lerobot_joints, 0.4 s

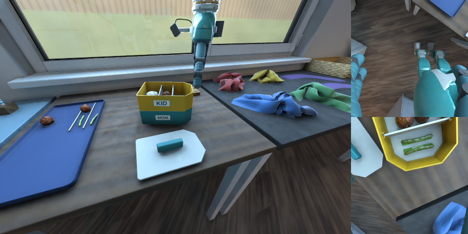R joints 59 93 -53 119 94 -81 99, 371 -368 157, -1 0 -100, 55 -84 -1, 126, tips 0 -102 126, 12 98 133, -12 101 129. L joints 125 88 -73 121 -50 104 -24, 298 239 424, 0 0 -100, 0 -100 0, 126, tips 0 75 145, 12 -74 147, -12 -74 147. Torso joints 477. Base. Head -46 36. Camera 169 -63 267, 57 -58 -58, -72 -70 0
{"right_j1.pos": 59.0, "right_j2.pos": 92.9, "right_j3.pos": -53.1, "right_j4.pos": 119.0, "right_j5.pos": 93.8, "right_j6.pos": -81.0, "right_j7.pos": 98.8, "right_grip.pos": 100, "right_thumb_x.pos": 0.0, "right_thumb_y.pos": -101.8, "right_thumb_z.pos": 125.7, "right_index_x.pos": 11.5, "right_index_y.pos": 98.3, "right_index_z.pos": 132.9, "right_middle_x.pos": -11.5, "right_middle_y.pos": 101.5, "right_middle_z.pos": 129.1, "left_j1.pos": 125.3, "left_j2.pos": 87.8, "left_j3.pos": -73.0, "left_j4.pos": 121.2, "left_j5.pos": -50.0, "left_j6.pos": 103.9, "left_j7.pos": -23.7, "left_grip.pos": 100, "left_thumb_x.pos": 0.0, "left_thumb_y.pos": 75.1, "left_thumb_z.pos": 145.4, "left_index_x.pos": 11.5, "left_index_y.pos": -74.1, "left_index_z.pos": 146.5, "left_middle_x.pos": -11.5, "left_middle_y.pos": -74.1, "left_middle_z.pos": 146.5, "t1.pos": 477.4, "forward.pos": 0.0, "left.pos": 0.0, "turn_left.pos": 0.0, "pan.pos": -45.8, "tilt.pos": 35.6}

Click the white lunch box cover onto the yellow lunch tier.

{"right_j1.pos": 59.5, "right_j2.pos": 91.6, "right_j3.pos": -53.1, "right_j4.pos": 121.0, "right_j5.pos": 92.9, "right_j6.pos": -81.6, "right_j7.pos": 99.4, "right_grip.pos": 100, "right_thumb_x.pos": 0.0, "right_thumb_y.pos": -93.3, "right_thumb_z.pos": 133.2, "right_index_x.pos": 11.5, "right_index_y.pos": 92.8, "right_index_z.pos": 134.9, "right_middle_x.pos": -11.5, "right_middle_y.pos": 92.0, "right_middle_z.pos": 135.1, "left_j1.pos": 125.3, "left_j2.pos": 87.8, "left_j3.pos": -73.0, "left_j4.pos": 121.1, "left_j5.pos": -50.1, "left_j6.pos": 103.9, "left_j7.pos": -23.8, "left_grip.pos": 100, "left_thumb_x.pos": 0.0, "left_thumb_y.pos": 75.1, "left_thumb_z.pos": 145.4, "left_index_x.pos": 11.5, "left_index_y.pos": -74.1, "left_index_z.pos": 146.5, "left_middle_x.pos": -11.5, "left_middle_y.pos": -74.1, "left_middle_z.pos": 146.5, "t1.pos": 477.3, "forward.pos": -0.1, "left.pos": 0.1, "turn_left.pos": 0.0, "pan.pos": -45.8, "tilt.pos": 35.6}
